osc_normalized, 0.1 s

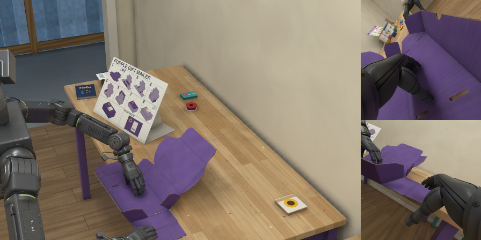R 424 -254 810, 34 49 -80, 88 13 46, 81, tips 13 -13 102, 18 91 103, 3 92 104, -10 93 101, -24 90 84. L 501 58 793, 7 1 -100, -14 99 0, 75, tips 10 4 105, 16 -85 105, 1 -82 104, -10 -84 102, -23 -83 89. Base. Camera -15 -1616 2118, 35 79 -50, 92 -40 0

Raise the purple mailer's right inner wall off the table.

[-0.063, -0.005, -0.103, 0.016, -0.087, 0.011, -1.00, 0.000, 0.000, 0.000, 0.000, 0.000, 0.000, 0.000, 0.000, 0.000, 0.000, 0.000, 0.000, 0.000, 0.000, 0.000, 0.000, 0.000, 0.000, 0.000, 0.000, 0.000, -0.82, 0.000, 0.000, 0.000, 0.000, 0.000, 0.000, 0.000, 0.000, 0.000, 0.000, 0.000, 0.000, 0.000, 0.000, 0.000, 0.000, 0.000, 0.000]
